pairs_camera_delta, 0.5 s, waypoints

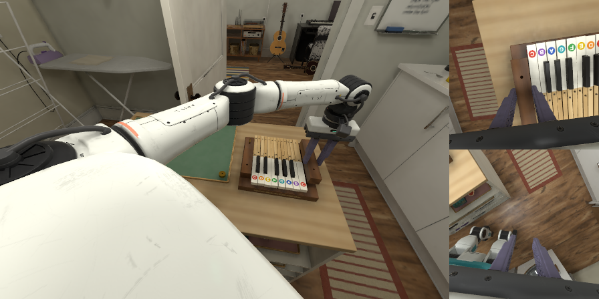R 372 291 90, 0 71 70, 66 53 -53, 40. L 313 40 590, 0 72 70, -98 -13 13, 35. Base. Head 48 44. Camera 1346, 0 -72 -70

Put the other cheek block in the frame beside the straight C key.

R: position x=+0 y=+0 z=+0 | L: position x=+0 y=+8 z=+8 grip=-35 | base forward=+0 left=+0 turn_left=+0.0
